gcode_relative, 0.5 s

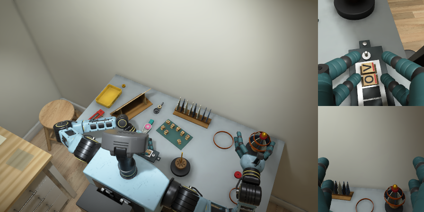R 369 -389 458, 98 19 -9, 18 -98 -7, 112, tips 19 -66 131, 19 66 131, -19 66 131, -19 -66 131. L 314 86 50, -11 -72 -68, -99 15 0, 27, tips 19 22 131, 19 -22 131, -19 -23 131, -19 22 131. Base. Camera -239 -302 1366, 52 29 -80, 47 -88 -1

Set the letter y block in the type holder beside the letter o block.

T2 G91 G1 X47.5 Y-21.2 Z54.4 A-1.8 B0.4 C-2.1 S27.7
T2 M100 (middle) 0.0 1.2 0.1
